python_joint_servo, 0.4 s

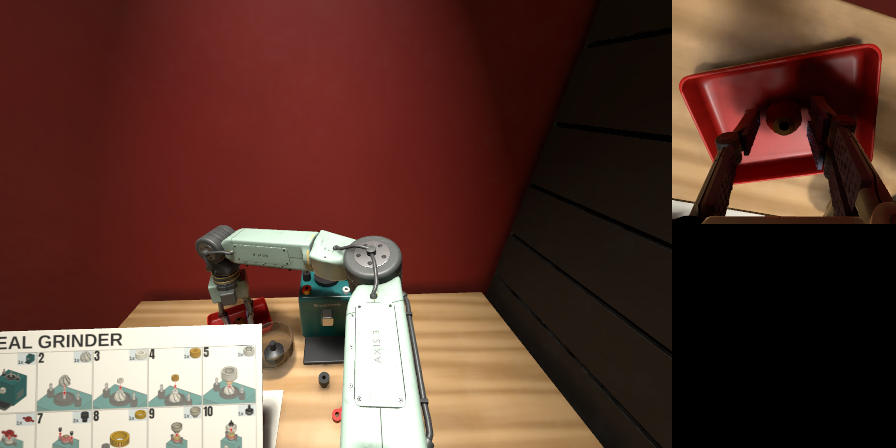R joints -7 102 -98 87 -77 83 56, 595 436 31, 0 0 -100, 58 -81 0, 47. Torso joints 600. Base. Camera 242 30 577, 83 29 -47, 33 -94 0
arm.servo_j([-0.117, 1.786, -1.703, 1.514, -1.347, 1.452, 0.982])
arm.gripper.move(0.047)
torso.move(0.600)
base.move(0.000, 0.000, 0.000)

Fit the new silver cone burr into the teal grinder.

arm.servo_j([-0.115, 1.858, -1.638, 1.485, -1.280, 1.528, 0.963])
